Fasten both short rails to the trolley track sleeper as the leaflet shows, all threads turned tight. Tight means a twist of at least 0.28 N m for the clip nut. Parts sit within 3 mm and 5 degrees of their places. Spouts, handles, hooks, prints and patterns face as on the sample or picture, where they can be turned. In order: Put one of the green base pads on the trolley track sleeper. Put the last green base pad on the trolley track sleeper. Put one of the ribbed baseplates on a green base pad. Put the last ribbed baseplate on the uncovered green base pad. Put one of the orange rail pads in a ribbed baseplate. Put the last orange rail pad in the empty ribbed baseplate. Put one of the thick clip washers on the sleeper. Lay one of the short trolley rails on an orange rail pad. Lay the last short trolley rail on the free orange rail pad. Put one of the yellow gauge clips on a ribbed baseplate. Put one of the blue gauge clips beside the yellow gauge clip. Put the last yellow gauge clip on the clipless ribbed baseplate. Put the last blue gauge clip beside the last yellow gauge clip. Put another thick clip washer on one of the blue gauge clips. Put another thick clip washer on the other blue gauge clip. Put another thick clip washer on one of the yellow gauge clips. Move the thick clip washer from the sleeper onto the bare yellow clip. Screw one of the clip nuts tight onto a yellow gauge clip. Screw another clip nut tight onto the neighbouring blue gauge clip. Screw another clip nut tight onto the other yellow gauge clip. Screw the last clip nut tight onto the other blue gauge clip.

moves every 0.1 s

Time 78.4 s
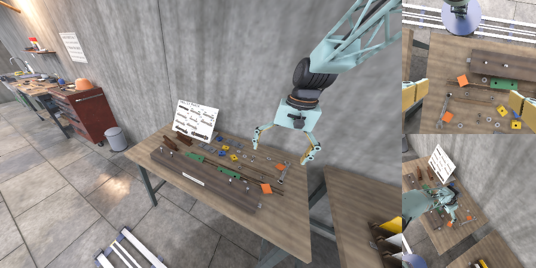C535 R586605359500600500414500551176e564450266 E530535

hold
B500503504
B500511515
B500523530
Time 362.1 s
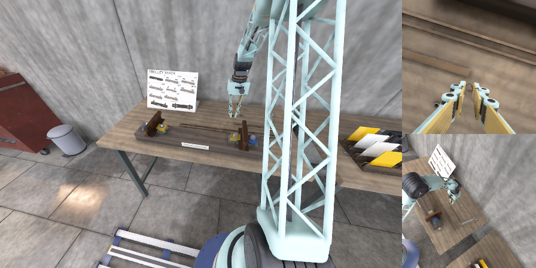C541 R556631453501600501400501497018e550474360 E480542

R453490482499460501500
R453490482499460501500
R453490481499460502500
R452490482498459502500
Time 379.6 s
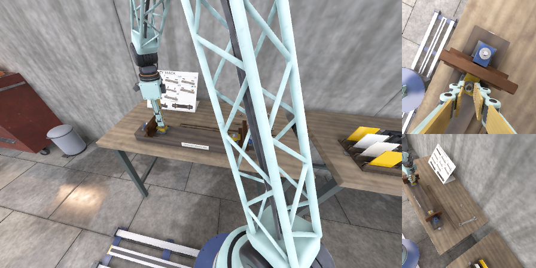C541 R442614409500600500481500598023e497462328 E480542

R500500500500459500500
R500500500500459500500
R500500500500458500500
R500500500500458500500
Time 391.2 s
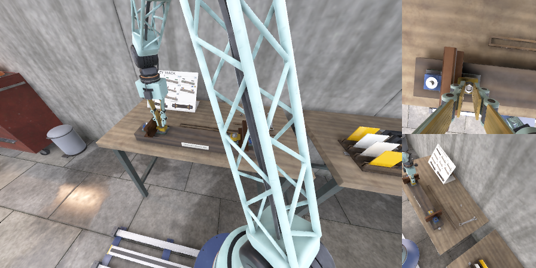C541 R442615409500600500597500477018e496463329 E480542

R500500500500509500500
R500500500500524500500
R500500500500536500500
R500500500500541500500
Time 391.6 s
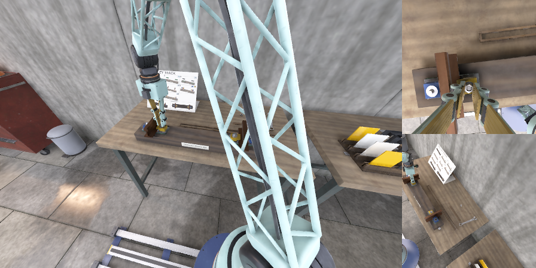C541 R442615409500600500586500449018e497463329 E480542

R500500500500541500500
R500500500500541500500
R500500500500542500500
R500500500500542500500
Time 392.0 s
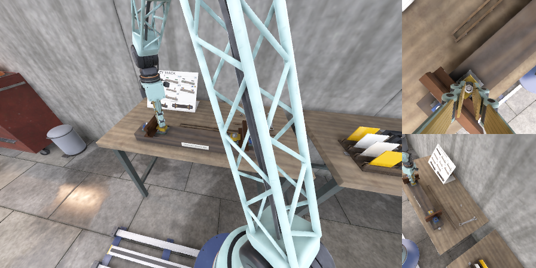C541 R442615409500600500541500409018e497463329 E480542

R500500500500541500500
R500500500500541500500
R500500500500542500500
R500500500500542500500
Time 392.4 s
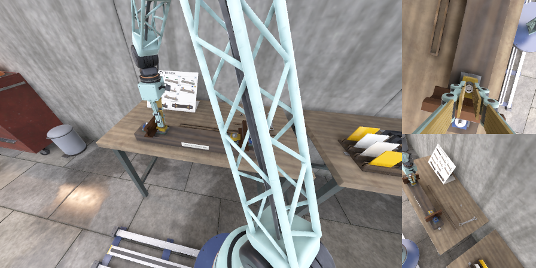C541 R442616409500600500482500402018e497463329 E480542

R500500500500541500500
R500500500500541500500
R500500500500542500500
R500500500500542500500
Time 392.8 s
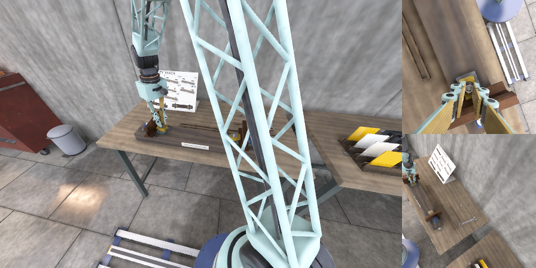C541 R442616409500600500428500430018e497463329 E480542

R500500500500541500500
R500500500500541500500
R500500500500542500500
R500500500500542500500
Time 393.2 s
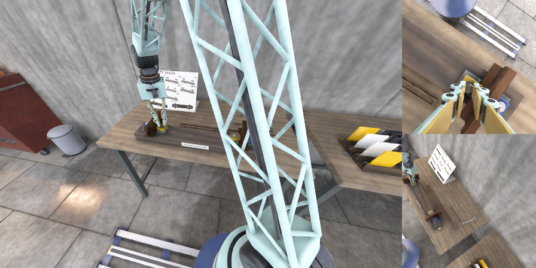C541 R442616409500600500401500484018e497463329 E480542

R500500500500542500500
R500500500500541500500
R500500500500541500500
R500500500500542500500
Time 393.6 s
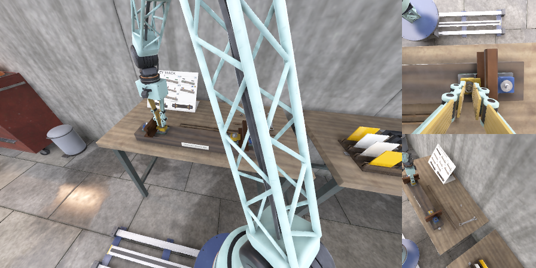C541 R442616409500600500410500543018e496463329 E480542

R500500500500542500500
R500500500500541500500
R500500500500541500500
R500500500500542500500
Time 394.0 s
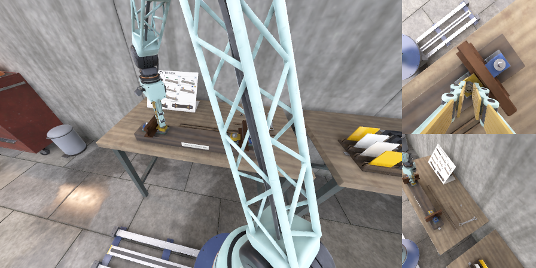C541 R442616409500600500444500583018e496463329 E480542

R500500500500542500500
R500500500500541500500
R500500500500541500500
R500500500500542500500
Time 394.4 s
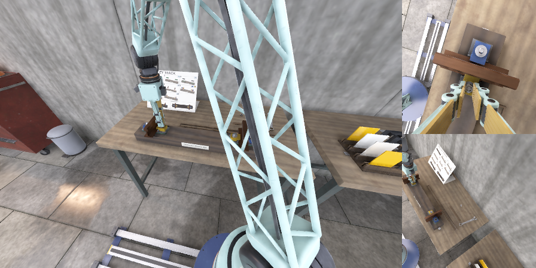C541 R442616409500600500510500599018e496463329 E480542

R500500500500543500500
R500500500500537500500
R500500500500528500500
R500500500500520500500
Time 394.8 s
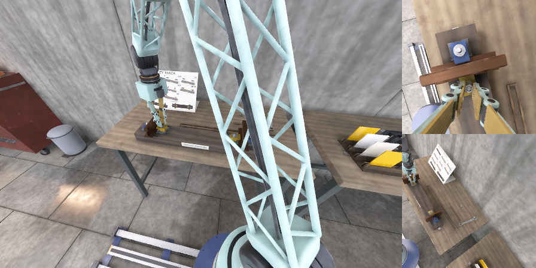C541 R442616409500600500559500581018e496463329 E480542

R500500500500513500510
R500500500500507500505
hold
hold
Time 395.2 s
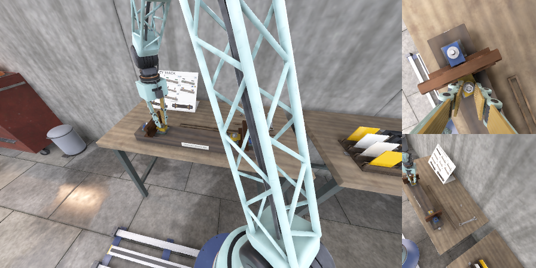C541 R442616409500600500569500572023e496463329 E480542

hold
hold
R500497500500486500500
R500495500500471500500
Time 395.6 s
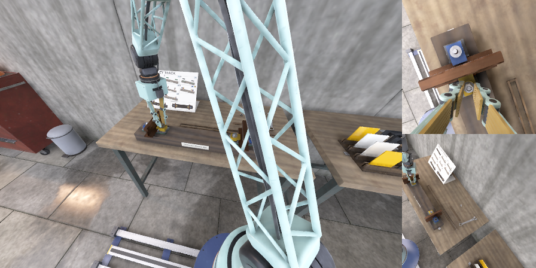C541 R442615409500600500559500581023e496463329 E480542

R500496500500462500500
R500499500500459500500
R500500500500459500500
R500500500500459500500
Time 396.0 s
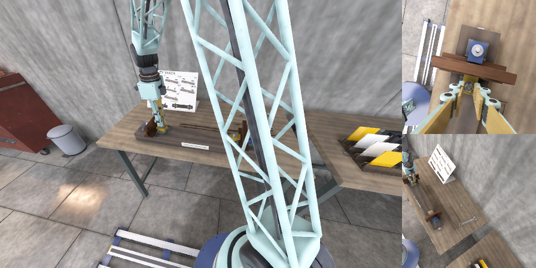C541 R442614409500600500504500600023e497462329 E480542

R500500500500459500500
R500500500500458500500
R500500500500458500500
R500500500500459500500
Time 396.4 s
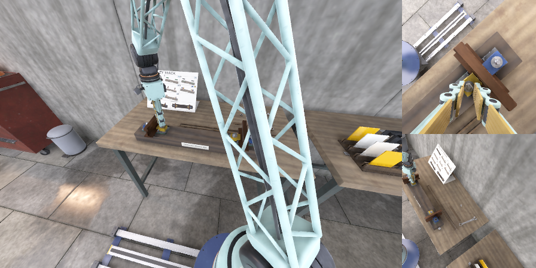C541 R442614409500600500445500584023e497462329 E480542

R500500500500459500500
R500500500500459500500
R500500500500459500500
R500500500500459500500
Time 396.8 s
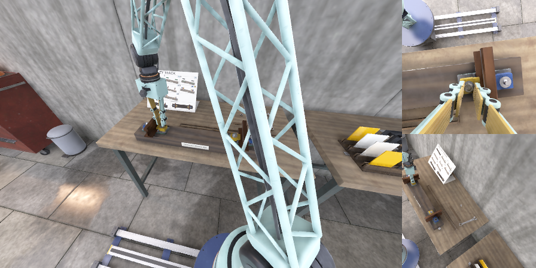C541 R442614409500600500408500538023e497462329 E480542

R500500500500459500500
R500500500500459500500
R500500500500458500500
R500500500500458500500
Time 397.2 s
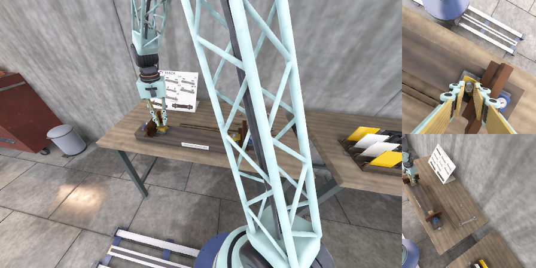C541 R442614409500600500402500478023e497462329 E480542

R500500500500459499500
R500500500500459499500
R500500500500459500500
R500500500500459500500
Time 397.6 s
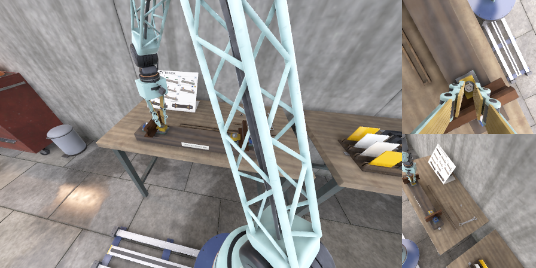C541 R442614409500600500432500426023e497463329 E480542

R500500500500459500500
R500500500500458500500
R501500500500458500500
R500500500500459500500
